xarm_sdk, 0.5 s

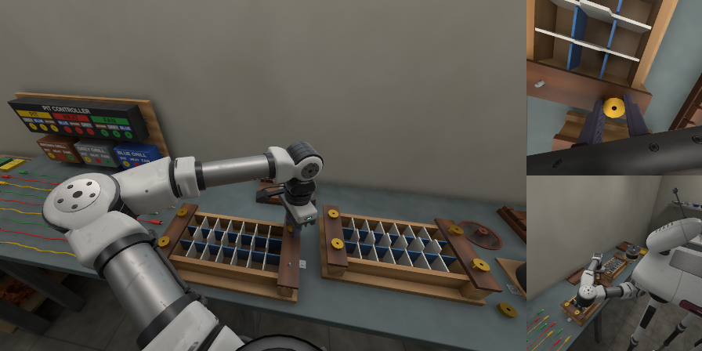R 601 1 953, 0 0 -100, 86 51 0, 27. Base. Camera 254 16 1409, 77 15 -63, 19 -98 0
arm.set_servo_cartesian([601.0, 1.1, 952.6, 179.9, 0.0, 120.6])
arm.set_gripper_position(208)
base.move(0.0, 0.0, 0.0)

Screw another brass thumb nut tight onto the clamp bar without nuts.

arm.set_servo_cartesian([601.0, 1.1, 952.7, 180.1, -0.5, 61.9])
arm.set_gripper_position(0)
base.move(0.1, -0.2, 0.0)
